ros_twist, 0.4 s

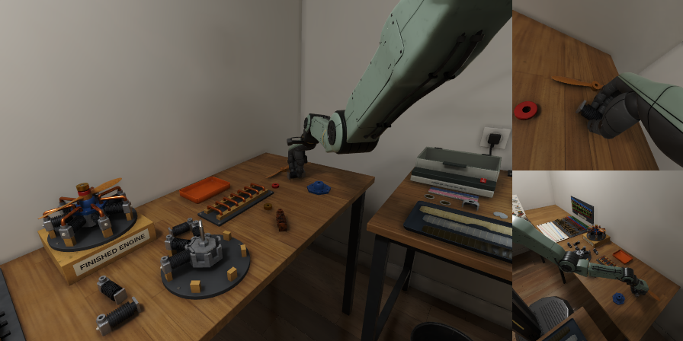R 636 -520 26, 0 0 -100, 83 -56 0, 23, tips 20 33 149, 30 76 150, 8 75 150, -13 48 77. Base. Camera 52 380 475, 62 -68 -38, -75 -66 -5

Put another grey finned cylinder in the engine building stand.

twist: {linear: {x: -0.004, y: 0.013, z: 0.062}, angular: {x: 0.00, y: 0.00, z: 0.00}}
gripper: {position: 0.008}
thumb: {thumb_x: 0.001, thumb_y: -0.003, thumb_z: 0.000}
index: {index_x: -0.001, index_y: -0.004, index_z: -0.003}
middle: {middle_x: -0.001, middle_y: -0.004, middle_z: -0.001}
ring: {ring_x: 0.000, ring_y: 0.003, ring_z: -0.011}
cmd_vel: {linear: {x: 0.000, y: 0.000}, angular: {z: 0.000}}
